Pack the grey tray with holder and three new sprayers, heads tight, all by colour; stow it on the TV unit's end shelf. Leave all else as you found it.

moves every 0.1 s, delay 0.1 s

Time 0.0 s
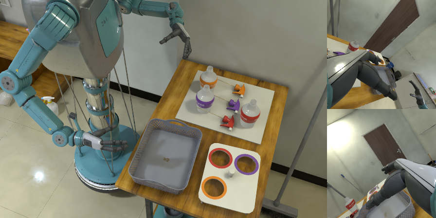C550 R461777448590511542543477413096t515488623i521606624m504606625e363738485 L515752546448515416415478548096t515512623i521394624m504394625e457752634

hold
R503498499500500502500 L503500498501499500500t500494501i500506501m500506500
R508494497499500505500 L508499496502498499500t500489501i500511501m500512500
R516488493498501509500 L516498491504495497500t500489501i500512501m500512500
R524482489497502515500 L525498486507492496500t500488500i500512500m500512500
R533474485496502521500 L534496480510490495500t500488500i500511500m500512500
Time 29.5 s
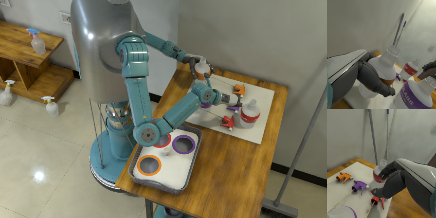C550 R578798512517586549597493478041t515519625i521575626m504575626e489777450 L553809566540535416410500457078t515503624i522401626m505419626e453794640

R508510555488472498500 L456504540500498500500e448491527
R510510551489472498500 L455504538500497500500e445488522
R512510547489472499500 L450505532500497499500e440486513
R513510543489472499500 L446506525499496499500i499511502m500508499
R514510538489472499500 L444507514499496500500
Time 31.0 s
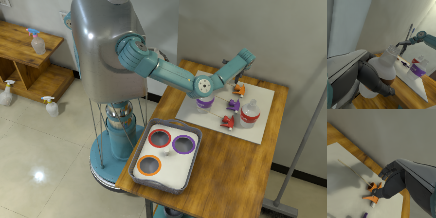C550 R598814563492599488536514592041t515519625i521575626m504575626e541763499 L498814588552535422417500445077t515503624i521404627m505418626e388778635

hold
R500500500
hold
R500501500
R500505498
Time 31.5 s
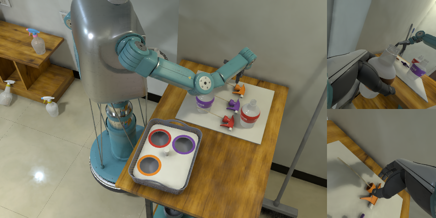C550 R598814563494599487533514593041t515519625i521575626m504575626e541762501 L498814588552535422417500445076t516502624i520405627m505418626e388778635

R500509497500501500500 Lt499482502m500510499
R500516495
R500523495500501500500
R500525497
R500523499t500504500i500496500m500497500
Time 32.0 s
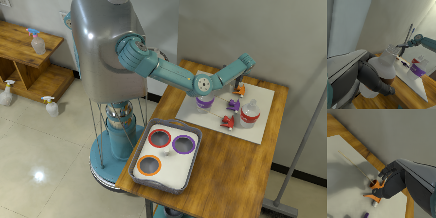C550 R599822561493599487534514593041t515519625i521575626m504575626e540764501 L498814588552535422417500445076t516502624i520404626m504417627e388778635

R500518500t500506500i500494500m500494500
R500512500i500494500
R500506500t500505500i500493500m500494500
Rt500499500i500493500m500494500
Ri500499500m500494500
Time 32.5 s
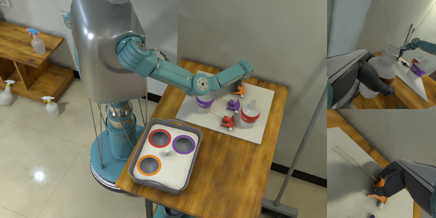C550 R599829561493599487534514593030t515523625i521568626m504568626e539766504 L498814588552535422417500445076t516502624i520404626m504417627e388778635

Rt500500499i500500499m500494499 Lt499483502i500506502m500511498
R500501500t500502499i500498499m500499499
Rt500509499i500492499m500499499
R500499500t500512498i500491498m500498499 Lm500509498
R500495500t500511498
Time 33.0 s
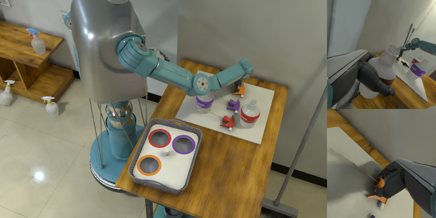C550 R599829561494599487534514593027t515522624i522565626m504564625e539766504 L498814588552535422417500445081t515504624i521399626m504418627e388778635

R500488500t501511498i499492498m500497499
R500478500t502512498i499491498
R500468500
R501457500
R500449500i499490497
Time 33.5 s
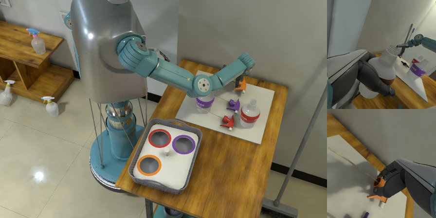C550 R598818562494599487534514593026t514523624i521565626m504564625e540764501 L498814588552535422417500445080t515504624i521399626m504418626e388778635

R500446500
R500447500t503513497
R500453500t503514497i500490497
R500462500
R500474500
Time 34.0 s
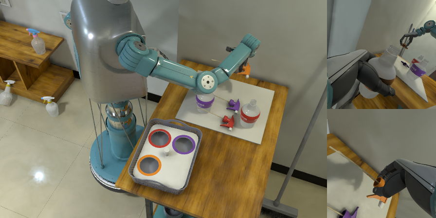C550 R598792561494599487534514593026t515523624i521565626m504563625e544756497 L498814588552535422417500445080t515504624i521399626m504418626e388778635

R500484500t502512497 Li500510502m500507499
R500492500
R500498500
hold
hold
B499499497
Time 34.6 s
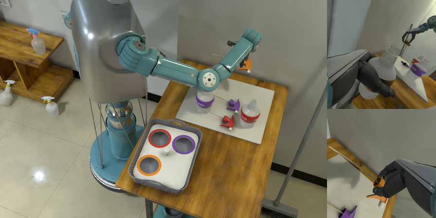C550 R598786561494599487534514593026t515523624i522565626m504563625e546753497 L498814588552535422417500445083t514506624i522398626m504418627e388778635

B496497490
R500500499 Lt502478502i499510502 B491494480
B485491469
B480488458
B476485449
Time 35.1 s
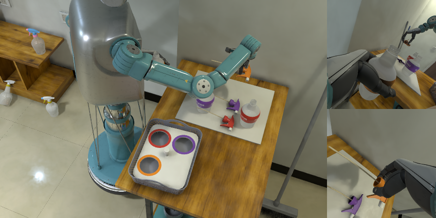C550 R595786546493599487541515590026t515523624i522565626m504563625e539753488 L497815579546535418413500451084t515506623i522397625m504418627e390778634

B473483442
B470481435
B467480430
B464480426
B463479423
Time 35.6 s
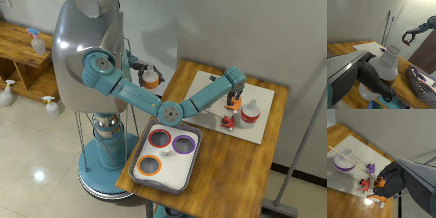C550 R575786496490599490561514578026t515523624i522565626m504563625e509753455 L488815552525535409404500474085t516506623i522395624m504417627e397778631

B463479421
B463479422
B464479424
Rm500499500 B466480428
B469481433
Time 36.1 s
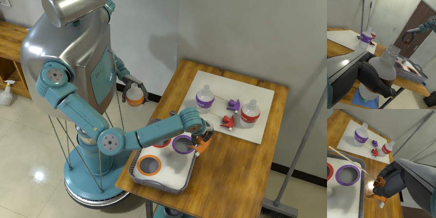C550 R535786444487599493581514556026t515523624i522565626m504563625e460753424 L468814523497535406400500503086t516506623i522394624m504417627e405778626

R501500501499500501500 B472483440
Lt499479502i498514503m501509498 B475485447
B479487455
B484490465
B489493475
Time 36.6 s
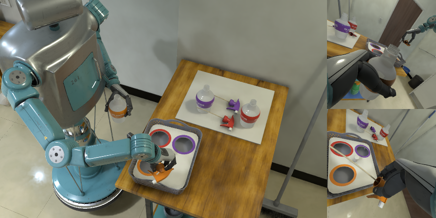C550 R499786416486599496591515538026t515523624i522565626m504563625e419752412 L449814507478535409403500524086t516506623i521394624m504416627e409778620

B494496486
hold
hold
R501497501499499498500 B500500500
R501492503498497494500
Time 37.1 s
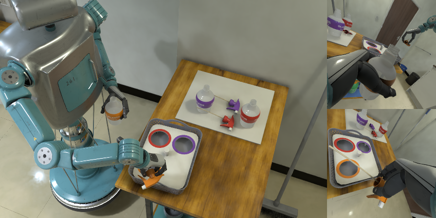C550 R493786412486599496592515535026t515523624i522565626m504563625e410752410 L447815505475535410404500527086t516506623i521394624m504416627e410778619

R501485505498495488500 Lt498480502
R503479508497493484500
R506472510495492479500
R506468512494490475500 L501499499
R506465512494489472500 L504496496501501501500
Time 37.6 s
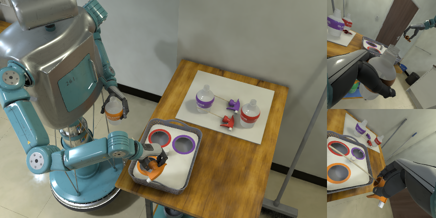C550 R496775415515598489589492545026t515523624i522565626m504563625e403755407 L446814505475535410404500527086t515506623i521394624m504416627e410778619

R506465512494488472500t503513498i498489497 L510492491502503501500
R507466513493488472500t503514497i498488496 L520486483503505502500
R508467512493488472500t503516497i499487496m500498500 L528481476505507504500
R508469511494489473500t502514497i500488497m500499500 L535477471507509505500e592502483
R507471510495489475500t502517496i500487496 L538474468508510505500e584498473
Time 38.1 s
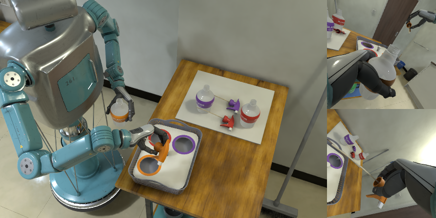C550 R501755422564576487563458566025t516523624i521565626m504563625e394762406 L455808496465538414407494535086t515506623i521394624m504416627e434781618

R507470510494489475500t502515496 L541470465509511505500e575495463
R508469510494489473500t502513497i499488496 L545468461509512506500e566492455
R510468511494488472500t501512498i499489497m501500500 L546465459509512507500e562485449
R510468511493488471500 L546464458509512507500e560476446
R510469510493489472500 L546465459509512507500
